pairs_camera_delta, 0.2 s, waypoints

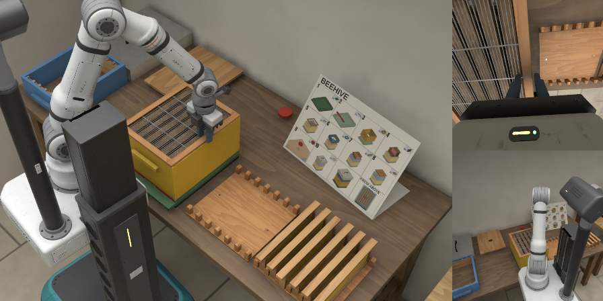R -67 -46 1873, -2 67 74, 73 52 -45, 28. Base. Camera 1552, 0 -68 -73

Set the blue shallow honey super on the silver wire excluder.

position x=-5 y=-16 z=-12 rotation rx=+0.0 ry=+0.0 rz=-0.1 grip=+8
